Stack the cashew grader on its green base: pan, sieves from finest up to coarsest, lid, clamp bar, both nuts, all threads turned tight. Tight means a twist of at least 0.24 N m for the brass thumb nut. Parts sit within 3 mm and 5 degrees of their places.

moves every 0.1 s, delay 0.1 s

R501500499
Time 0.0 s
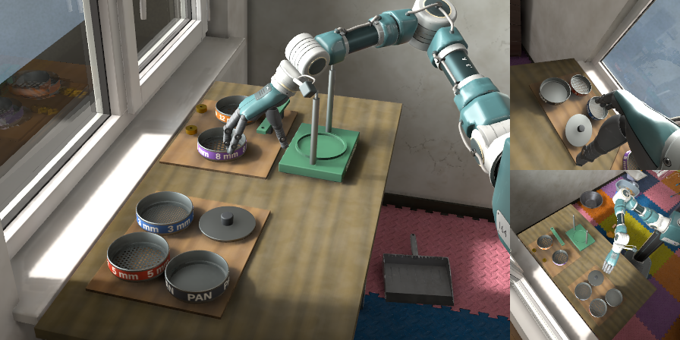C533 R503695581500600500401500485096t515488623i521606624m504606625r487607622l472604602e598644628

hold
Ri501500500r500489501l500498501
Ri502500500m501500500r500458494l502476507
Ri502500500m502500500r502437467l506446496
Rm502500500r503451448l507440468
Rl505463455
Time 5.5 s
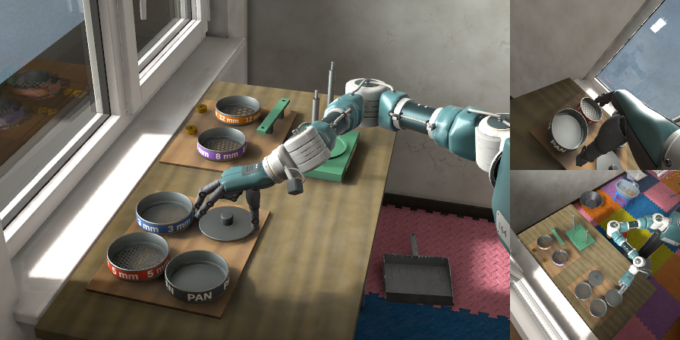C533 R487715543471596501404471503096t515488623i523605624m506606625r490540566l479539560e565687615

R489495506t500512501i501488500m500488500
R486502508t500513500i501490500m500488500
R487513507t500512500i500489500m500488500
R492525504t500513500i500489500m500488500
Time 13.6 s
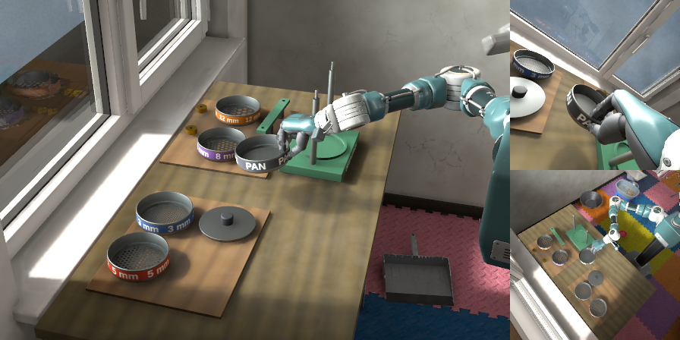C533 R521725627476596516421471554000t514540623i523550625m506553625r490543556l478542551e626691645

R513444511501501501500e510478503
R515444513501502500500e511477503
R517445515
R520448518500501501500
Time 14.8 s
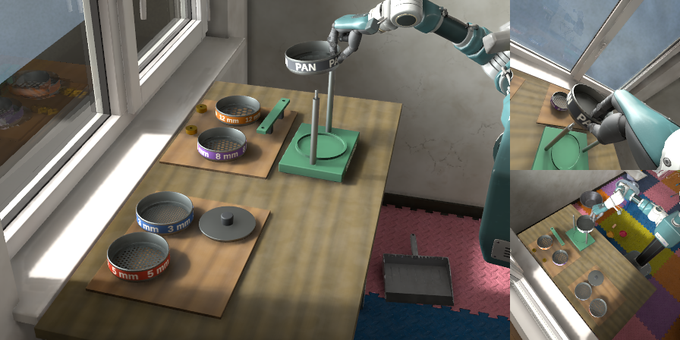C533 R554674653476595518424470558000t514540623i523550625m506552625r490543556l478542551e656675646

R547522522e557502480
R543532519501501501500e555503475
R538539517501501501500
R530546513
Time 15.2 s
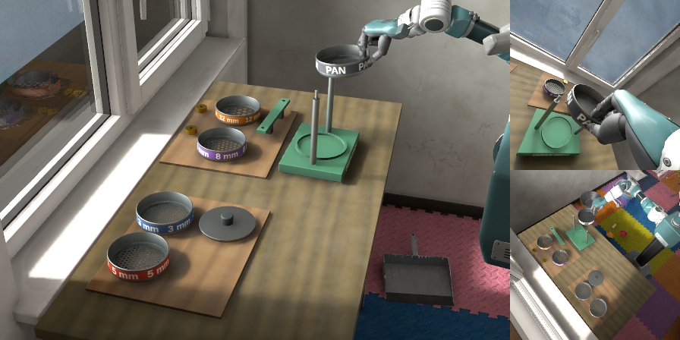C533 R573684664477596518425471560000t514540623i523550625m506552625r490543556l478542551e679676638

R522551509500502500500
R513554506
R504556503e508500494
R495557500501501501500
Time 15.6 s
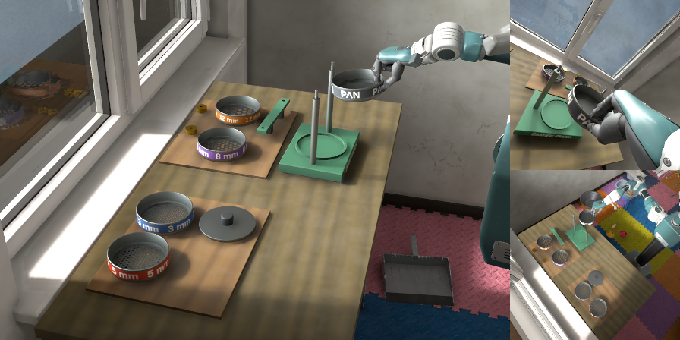C533 R583704669478596518427471561000t515540623i523550626m506552625r490543556l478542551e692675629

R488555497
R483553495501501500500
R480547494
R483534495501501501500
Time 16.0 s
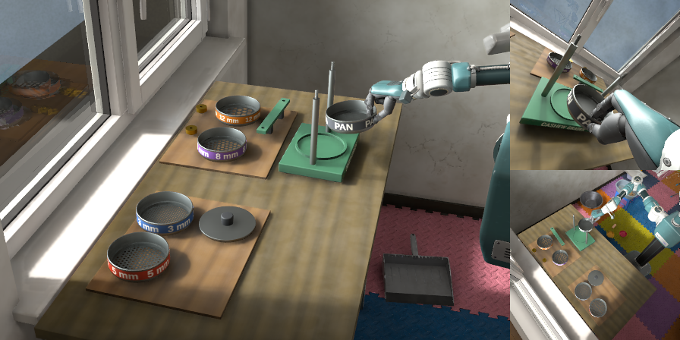C533 R579728668478596519427471562000t515540623i523550625m506552625r490543556l478542551e688676632

R489521496
R495509498501501501500
hold
hold
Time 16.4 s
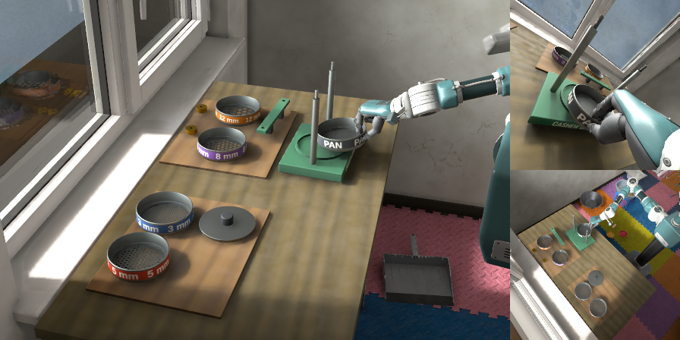C533 R573739667478596519428471563000t515540623i523550626m506552625r490543556l478542551e682677636

hold
R496499500
R490500501500500502500
R480502503500500503500
